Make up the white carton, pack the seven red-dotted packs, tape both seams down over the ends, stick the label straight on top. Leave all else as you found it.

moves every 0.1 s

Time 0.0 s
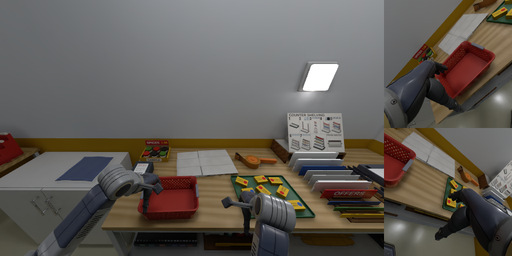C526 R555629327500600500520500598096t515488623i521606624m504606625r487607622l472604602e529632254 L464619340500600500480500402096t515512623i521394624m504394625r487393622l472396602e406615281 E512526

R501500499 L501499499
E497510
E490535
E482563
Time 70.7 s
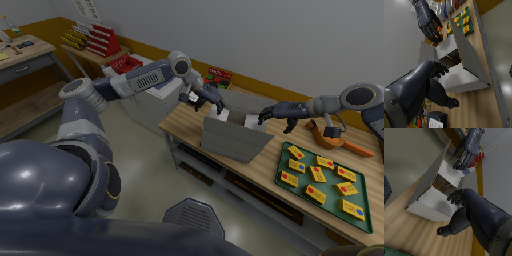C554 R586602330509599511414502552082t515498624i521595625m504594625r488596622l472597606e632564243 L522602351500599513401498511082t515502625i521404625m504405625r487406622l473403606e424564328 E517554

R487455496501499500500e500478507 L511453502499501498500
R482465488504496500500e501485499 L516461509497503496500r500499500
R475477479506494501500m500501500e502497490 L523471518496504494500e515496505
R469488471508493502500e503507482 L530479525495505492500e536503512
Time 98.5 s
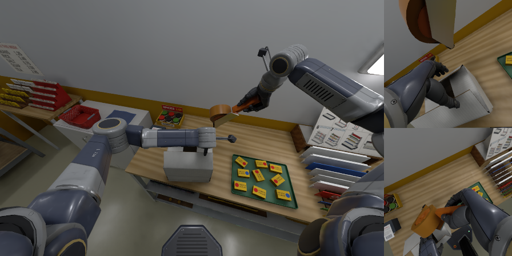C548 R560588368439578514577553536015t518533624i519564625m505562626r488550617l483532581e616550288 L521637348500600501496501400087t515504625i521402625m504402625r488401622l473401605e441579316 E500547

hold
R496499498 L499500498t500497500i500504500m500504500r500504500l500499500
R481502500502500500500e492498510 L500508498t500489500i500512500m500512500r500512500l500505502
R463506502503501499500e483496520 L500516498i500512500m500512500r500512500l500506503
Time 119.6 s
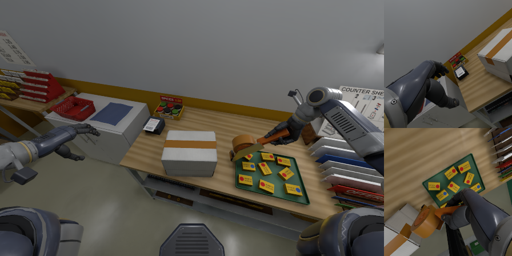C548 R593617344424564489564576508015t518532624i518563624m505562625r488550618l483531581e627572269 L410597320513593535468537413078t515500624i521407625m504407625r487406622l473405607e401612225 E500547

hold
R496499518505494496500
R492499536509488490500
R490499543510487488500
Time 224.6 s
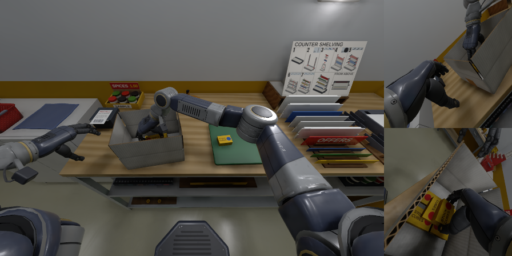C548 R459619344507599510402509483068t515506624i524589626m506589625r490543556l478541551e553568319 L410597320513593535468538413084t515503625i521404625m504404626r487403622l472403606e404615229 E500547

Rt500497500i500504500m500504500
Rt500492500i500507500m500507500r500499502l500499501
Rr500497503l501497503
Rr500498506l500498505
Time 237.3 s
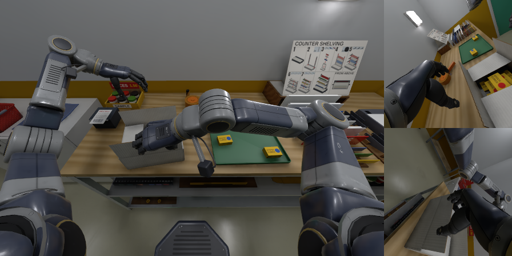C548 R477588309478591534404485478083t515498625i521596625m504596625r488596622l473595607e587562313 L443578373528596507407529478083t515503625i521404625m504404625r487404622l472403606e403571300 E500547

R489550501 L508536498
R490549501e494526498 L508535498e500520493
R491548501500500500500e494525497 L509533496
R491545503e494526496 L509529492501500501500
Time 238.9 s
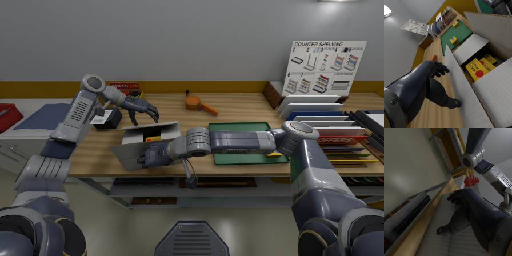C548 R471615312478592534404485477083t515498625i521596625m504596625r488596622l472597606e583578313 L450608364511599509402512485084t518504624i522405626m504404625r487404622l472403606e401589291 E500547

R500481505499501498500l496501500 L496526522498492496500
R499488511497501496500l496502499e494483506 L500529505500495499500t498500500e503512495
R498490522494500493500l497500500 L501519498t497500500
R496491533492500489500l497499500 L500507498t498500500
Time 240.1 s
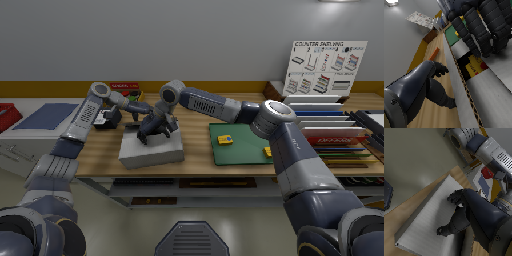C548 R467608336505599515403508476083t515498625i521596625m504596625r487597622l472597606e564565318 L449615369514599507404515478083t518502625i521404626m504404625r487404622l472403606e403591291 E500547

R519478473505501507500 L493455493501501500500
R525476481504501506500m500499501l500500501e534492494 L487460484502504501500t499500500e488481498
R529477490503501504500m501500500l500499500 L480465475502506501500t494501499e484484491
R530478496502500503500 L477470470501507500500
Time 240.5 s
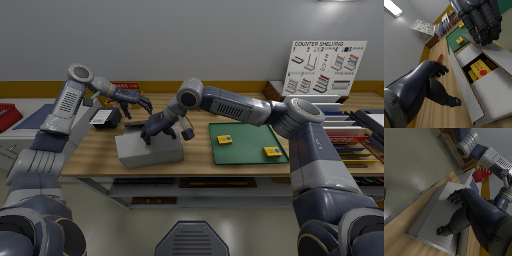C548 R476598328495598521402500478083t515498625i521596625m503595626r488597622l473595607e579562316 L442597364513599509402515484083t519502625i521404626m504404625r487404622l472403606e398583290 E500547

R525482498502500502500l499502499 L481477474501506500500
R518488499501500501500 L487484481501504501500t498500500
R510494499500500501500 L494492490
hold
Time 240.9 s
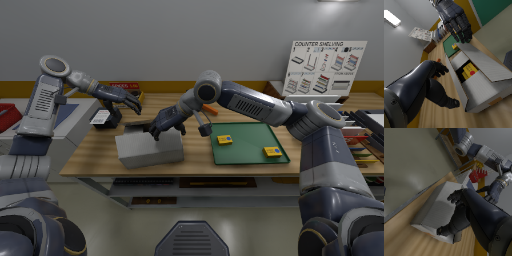C548 R484593328493597523403498478083t515498625i521596625m504596626r488597622l473594607e587562313 L436590355513599510402514490084t515502624i521404626m504404625r487404622l472403606e394581287 E500547

hold
hold
hold
R501497498 L501496498
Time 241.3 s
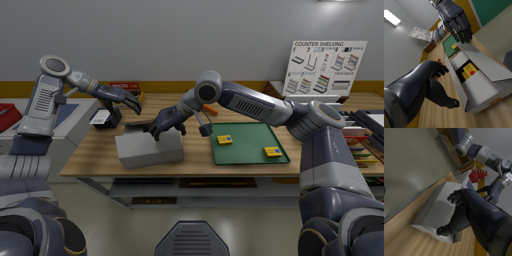C548 R484593328493597523403498478083t515498625i521596625m504596626r488597622l473595607e587562313 L436590355513599509402514490083t515502625i521404626m504404625r487404622l472403606e394581286 E500547

R501492499e500491500 L501491498e500491500
R501486499e500485500 L502486499e500485500
R501482499e500483500 L501483499e501482501
R501479498e499481500 L501479499e501480501
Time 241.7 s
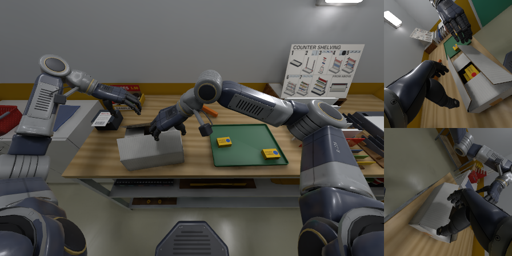C548 R484592328493597523403498478083t515498625i521596625m504596626r488597622l473595607e587561313 L436590355513599509402514490083t515502625i521404626m504404625r487404622l472403606e394581286 E500547

R501475499e499478501 L501474499e501476502
R501474499e499477501 L501473499e501476502
R501476499e499478500 L501475499e501477502
R501478499e499480500 L502478499e501479501
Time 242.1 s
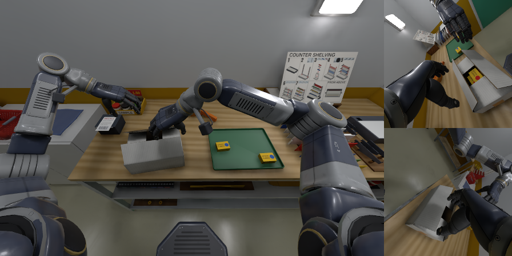C548 R484591328493597523403498478083t515498625i521596625m504596626r488597622l473595607e587561313 L436588355513599509402514490083t515502625i521404626m504404625r487404622l472403606e394580287 E500547

R501479499e499480500 L502479498e500479501
R501481499e500482500 L501481498e500481501
R502483499e500484500 L500483499e501483501
R501482499e500483500 L501481499e501482501
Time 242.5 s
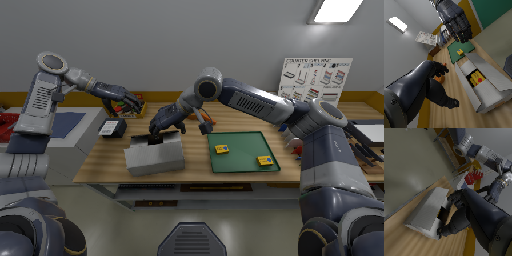C548 R484591328493597523403498478083t515498625i521596625m504596626r488597622l473595607e587560313 L436588355513599509402514490083t515502625i521404626m504404625r487404622l472403606e394580287 E500547

R501481498e499482500 L502480499e501481501
R501481498e499482500 L501481499e501481501
R501480499e500482500 L501481499e501481501
R501481499e500482500 L501481498e501481501
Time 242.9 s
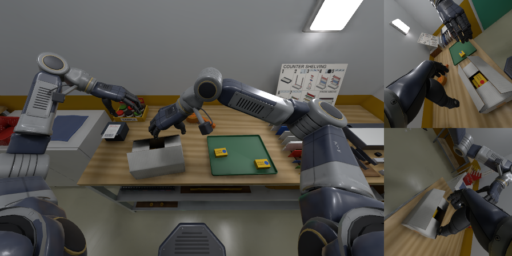C548 R484591328493597523403498478083t515498625i521596625m504596626r488597622l473595607e587560313 L436588355513599509402514490083t515502625i521404626m504404625r487404622l472403606e394580287 E500547

R501479498e499481500 L501479498e501479501
R502478498e500480500 L501477499e501478501
R501478499e500479500 L501477499e501478502
R501481499e500481500 L502480498e501480501
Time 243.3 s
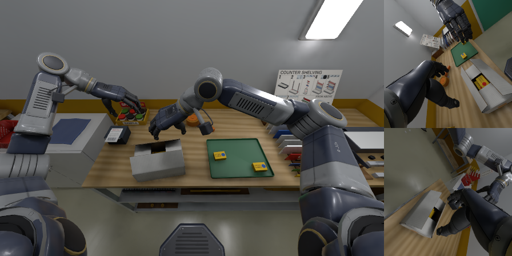C548 R484591328493597523403498478083t515498625i521596625m504596626r488597622l473595607e587559313 L436588355513599509402514490083t515502625i521404626m504404625r487404622l472403606e394579287 E500547

R501480499e499481500 L502480498e501479501
R501479499e500480500 L501479499e501478501
R501480498e500480500 L501480499e501479501
R502485498e500483500 L501484499e501483500
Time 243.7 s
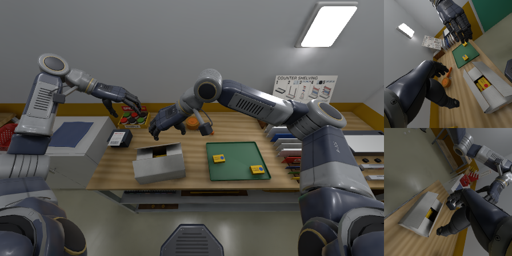C548 R484592328493597523403498478083t515498625i521596625m504596626r488597622l473595607e587561313 L436589355513599509402514490083t515502625i521404626m504404625r487404622l472403606e394581286 E500547

R502490499e500489500 L501490498e501488500
R501495499 L501495498
L501498499
hold
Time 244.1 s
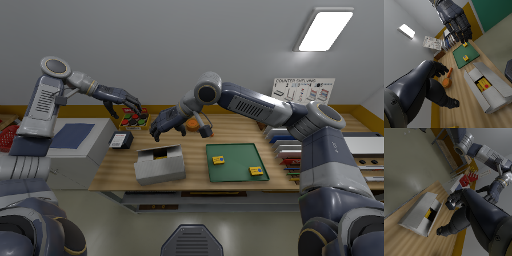C548 R484594328493597523403498478083t515498625i521596625m504596626r488597622l473595607e587562313 L436591355513599509402514490083t515502625i521404626m504404625r487404622l472403606e394582286 E500547

hold
hold
hold
B501501506
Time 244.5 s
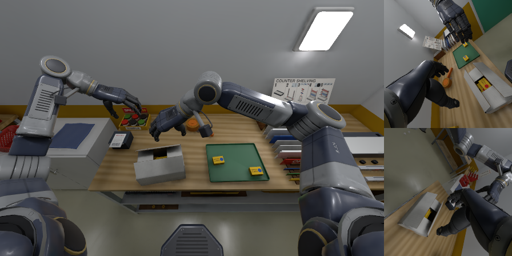C548 R484593328493597523403498478083t515498625i521596625m504596626r488597622l473595607e587562313 L436591355513599509402514490083t515502625i521404626m504404625r487404622l472403606e394582286 E500547

B504504518
B507508533
B510511546
B512514556
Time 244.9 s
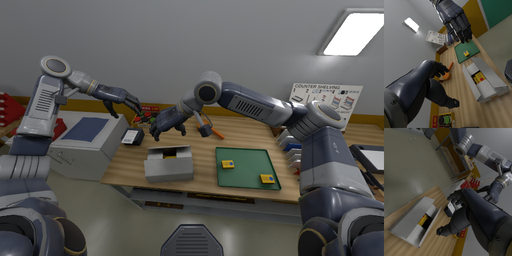C548 R484593328492597523403497478083t515498625i521596625m504596626r488597622l473595607e589562311 L436590356513599509401514490083t515502625i521404626m504404625r487404622l472403606e395581288 E500547

B513516564
B514517569
B514517570
B513516568
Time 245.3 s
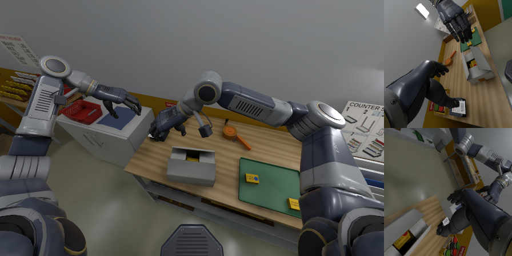C548 R484593328493597523403498478083t515498625i521596625m504596626r488597622l473595607e591562309 L436591355513599509402514490083t515502625i521404626m504404625r487404622l472403606e397581288 E500547

B512515562
B511513553
B509510542
B506507530
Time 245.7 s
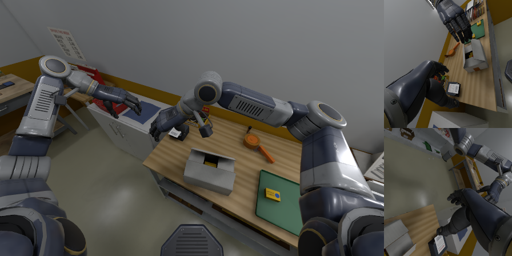C548 R485593328493597523403498478083t515498625i521596625m504596626r488597622l473595607e590562311 L436591355514599509402515490083t515502625i521404626m504404625r487404622l472403606e396582287 E500547

B503503515
hold
hold
hold
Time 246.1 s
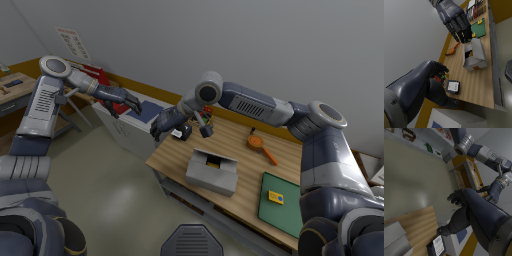C548 R485593328492597523403498478083t515498625i521596625m504596626r488597622l473595607e587562313 L436590355513599510402514490083t515502625i521404626m504404625r487404622l472403606e394582286 E500547

hold
hold
E497500
E479502
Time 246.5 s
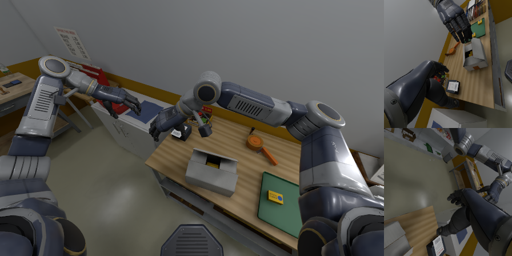C548 R483593328492597523403498477083t515498625i521596625m504596626r488597622l473595607e587562314 L435591355513599509402514489083t515502625i521404626m504404625r487404622l472403606e394581285 E500547

E449505
R503499498 E420509
E405511
L502499499 E411510
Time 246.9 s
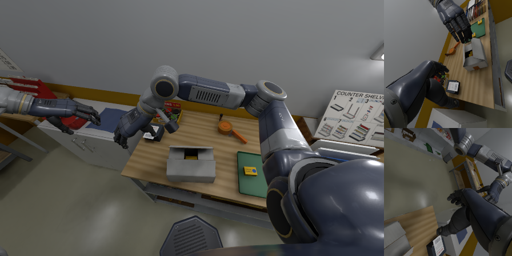C550 R454593316485597519416498446083t515498625i521596625m504596626r488597622l473595607e555561337 L399590326509599513411514457083t515502625i521404626m504404625r487404622l472403606e382581246 E480550

E437507
hold
hold
hold
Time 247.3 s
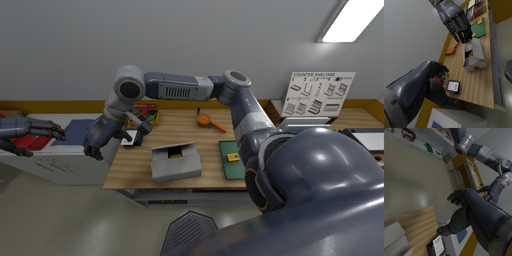C551 R441592307483597516425498433083t515498625i521596625m504596626r488597622l473595607e538561344 L385590307507599515419514443083t515502625i521404626m504404625r487404622l472403606e382581227 E471551

hold
hold
hold
R519512516498512502500i500498500m500499500r500498500l500497501 L520508504499495500500t500502500i500498500m500498500r500497500l500498499
R536524533495523505500t500509500i500489500m500490500r500490500l500489502 L538517509499490500500
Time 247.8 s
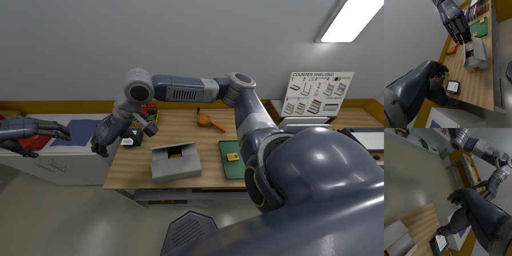C551 R446596312483597516418495443081t515498625i521594625m504595626r488595622l473591608e544563344 L391593309507599514422514439086t515503624i522402625m504403625r487402622l472402606e384583226 E471551

R544528538494526506500t500511500i500487500m500488500r500488500l500487501e567527492 L546519512498488500500r500498500
R544528538495527506500t500510500i500488500m500488500r500488500e564523485 L546518512498488500500
R542528537495527505500t500509500i500495500r500490500e559523479 L543519511499489500500
R539528536495527505500t500509500i500495500m500495500r500495500 L541520510499489500500
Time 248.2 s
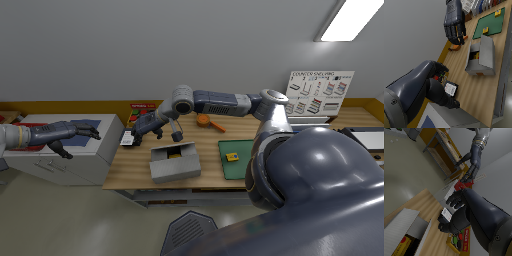C551 R463609329480597515403483482055t515512625i521581625m504581626r488580622l473580609e571574337 L409601314504599512434512426087t515504624i522402625m504402625r487401622l472401605e385592224 E471551

R538528536495527505500t500502500i500497500m500498500r500497500 L541520509499488499500e508513504
R539528536495526505500t501516498i500488499m500493499 L541520510499488499500e507511506
R540528537495526505500t500502499i500499500m500498499 L542520510498489500500
R540528537495527505500t501517497i500492499m500494499r500499500 L542520510498489500500
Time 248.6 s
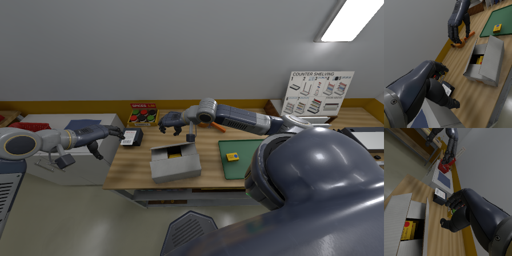C551 R481621346478596516406475524039t515521624i521574625m504576625r488578622l473580609e591588321 L428610319502599510449510415087t515504624i522402625m504402625r487401622l472401605e389598228 E471551

R540528537494527505500t499495500i500504500m500501500 L542520511499488499500
R540528537495526505500e512524463 L542520511499488499500
R539528537495526504500i500505501 L541520510498488500500
R539528537495527504500t500496501 L541519510498488500500
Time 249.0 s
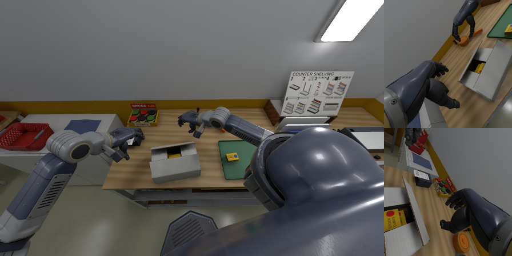C551 R498635363477596516426472562044t514518624i521577625m504577625r488578622l473580609e598600303 L446620324501600507465507406087t515504624i522402625m504402625r487401622l472401605e394603236 E471551

R539528537495527505500 L541520511499488500500
R539527536495527505500 L541520511499488500500e519508528
R540527536495527505500 L541520510499489500500e522506529
R540527537495527505500 L540520510499488500500e526506530
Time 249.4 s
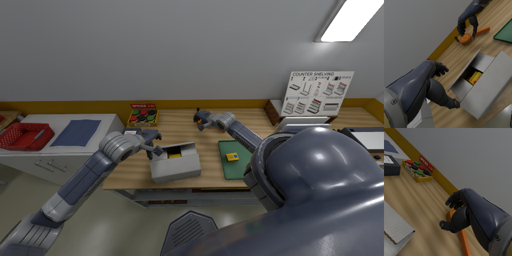C551 R516647380476596518461474588045t515517625i521577626m504577625r488578622l473580609e593612291 L464629329500600505482505402087t515504624i522402625m504402625r487401622l472401605e403606249 E471551

R539527536495526505500 L541519510499488499500e529506530
R538527536495526505500 L541519510499488499500e531504529
R538527537495527505500 L541520510498488500500
R538527537495527504500e479508514 L540520510498489500500
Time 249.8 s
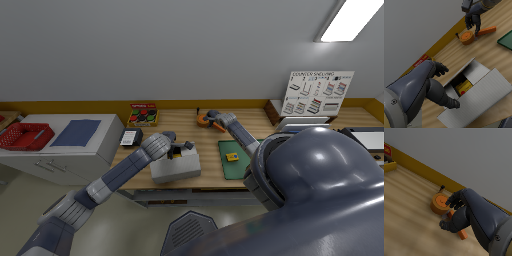C551 R534660397476595519501481598045t515517625i521577626m504577625r488578622l473580609e584619291 L483638334499600502501502400087t515504624i522402625m504402625r487401622l472401605e418608263 E471551

R538527537495527504500e483503521 L540519510499489499500
R537525536496526504500e484498526 L539518510499489499500
R529519529497521504500e487495524 L532515507499491500500
R519512520498515503500e490494520 L523510504500493500500
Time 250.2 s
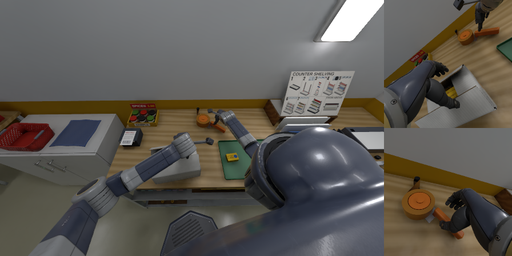C551 R548672411477595520536490593045t515517625i521577626m504577625r488578622l473580609e577619300 L498646338499600500516500401087t515504624i522402625m504402625r487401622l472401605e433607272 E471551

R509504510500508501500 L511505501
hold
hold
hold
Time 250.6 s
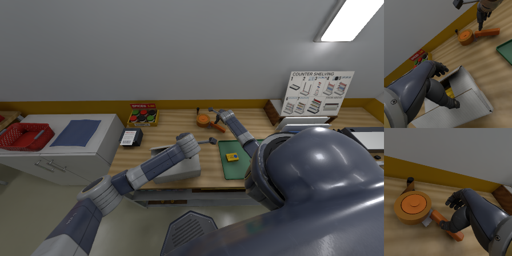C551 R550672413477595521540489591045t515517625i521577626m504577625r488578622l473580609e576618303 L500647339500600500518500402087t515504624i522402625m504402625r487401622l472401605e437607273 E471551

R500499499500500500500
hold
R500505499
R499516499 L500499498
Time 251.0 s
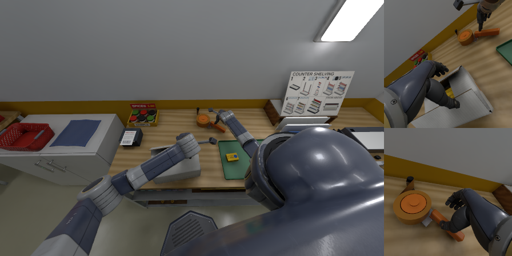C551 R550675413477595521540490591045t515517625i521577626m504577625r488578622l473580609e576618303 L500647339500600500518500402087t515504624i522402625m504402625r487401622l472401605e436607273 E471551

R498524498
R498525498
R499522498
R499517498
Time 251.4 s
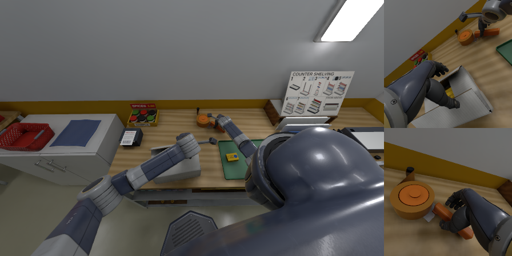C551 R549685413477595521540490591045t515517625i521577626m504577625r488578622l473580609e572619304 L500647339500600500518500402087t515504624i522402625m504402625r487401622l472401605e437607273 E471551

R500510498
hold
hold
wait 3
R499498498
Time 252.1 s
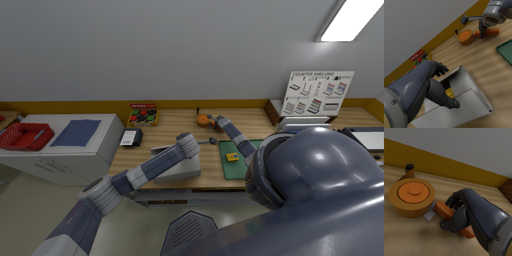C551 R549687412477595521540490591045t515517625i521577626m504577625r488578622l473580609e571620304 L500647339500600500518500402087t515504624i522402625m504402625r487401622l472401605e437607273 E471551

R498498498
hold
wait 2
Rt500506500i500494500m500496501r500495500l500494500
hold
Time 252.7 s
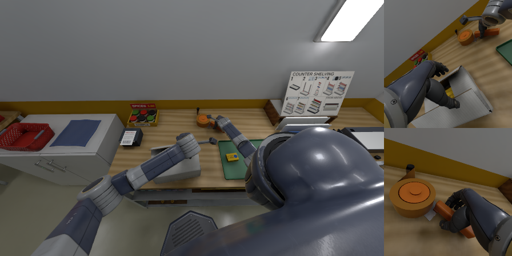C551 R549687412477595521540490591043t515518625i521576626m504576625r488577622l473579609e571620304 L500647339500600500518500402087t515504624i522402625m504402625r487401622l472401605e437607273 E471551

Rt500506500i500494500m500495500r500495500l500494500
Rt500505500i500494500m500494500r500495500l500494500
Rt500505500i500494500m500494500r500495500l500494500
Rt500505500i500496500m500494500r500495500l500495500
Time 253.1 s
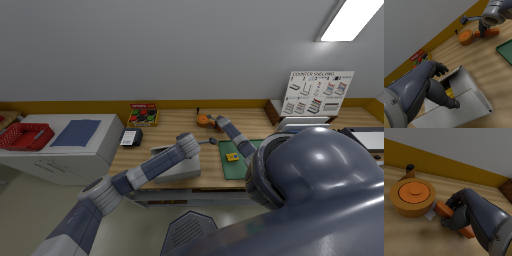C551 R549687412477595521540490591028t515525625i521568626m504569626r488570622l473570609e571620304 L500647339500600500518500402087t515504624i522402625m504402625r487401622l472401605e437607273 E471551

Rt500505500i500500499m500494500r500495500l500496500
Rt500505500m500494500r500495500l500496500
Rt500500499m500494500r500495500l500496500
Rm500494499r500495500l500496500
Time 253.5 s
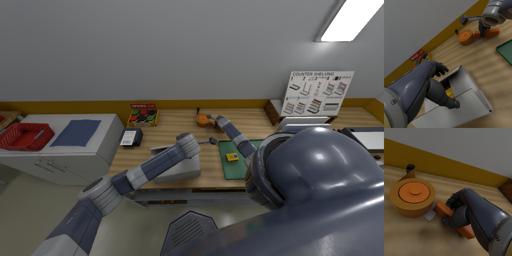C551 R549687412477595521540490591022t515528625i521569625m504562626r488563622l473565609e571620304 L500647339500600500518500402087t515504624i522402625m504402625r487401622l472401605e437607273 E471551

Rt500505499m500499499
Rt501513498i500497500m500499499
Rt501518496i500494499m500498499
Ri500493499m501495498
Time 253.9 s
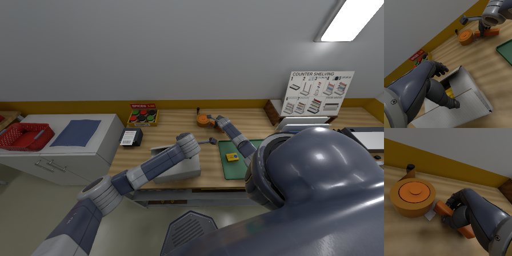C551 R549687412477595521540490591019t515531624i521568625m504562626r488560622l473562609e571620304 L500647339500600500518500402087t515504624i522402625m504402625r487401622l472401605e437607273 E471551

Ri500491498m501493497r500499500l499499500
hold
hold
R498484499501500501500e506497500
R497470500e510497498
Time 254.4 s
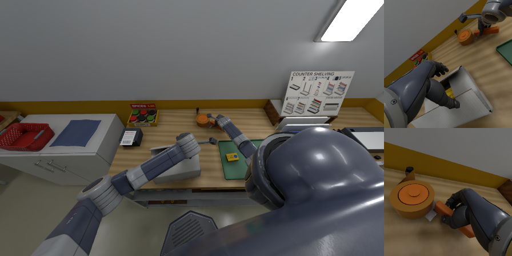C551 R549683412476595522541489591018t515531625i521567625m504562625r488559622l472561609e572619303 L500647339500600500518500402087t515504624i522402625m504402625r487401622l472401605e437607273 E471551

R498465501502500502500e509497498
R498465501502500502500t501515495i499494498m500494498e507497499
R497464501502500502500i499496499r500498499e507496501
R496465502502500503500
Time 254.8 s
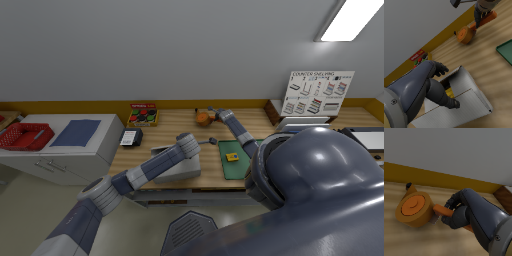C551 R547668414474593525541488590018t515530625i521564625m504562625r488559621l472561609e575619302 L500647339500600500518500402087t515504624i522402625m504402625r487401622l472401605e437607273 E471551

R496466503502500503500
R494466503502500502500
R493466504502500502500
R493468505502500503500e505491510
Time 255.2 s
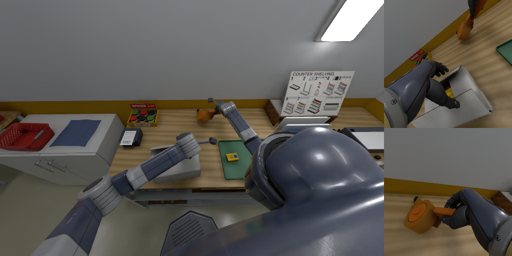C551 R545654416471592528542486590018t515530625i520564625m504562625r487559621l472561609e577617304 L500647339500600500518500402087t515504624i522402625m504402625r487401622l472401605e437607273 E471551

R494475504
R496482502501500501500
R497489500
R500495499501500501500
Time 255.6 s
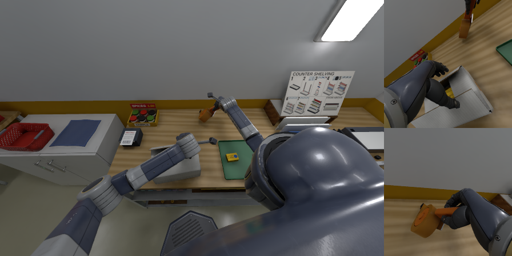C551 R543648418470591528542486590018t515530625i520564625m504562626r487559621l472561609e578614306 L500647339500600500518500402087t515504624i522402625m504402625r487401622l472401605e437607273 E471551

R500497498
hold
R499497499499500500500t501520493i500496498m500492497
R496491502495500495500t503534485i500488496m500488495r501497499
